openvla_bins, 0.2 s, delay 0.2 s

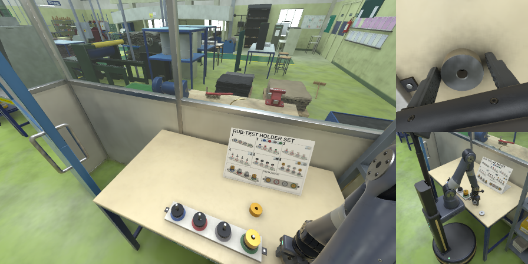R 355 492 574, 0 80 60, 93 23 -30, 68. Base. Camera 753, 0 -80 -61

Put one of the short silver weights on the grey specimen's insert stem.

128 128 128 128 128 128 107 128 128 128
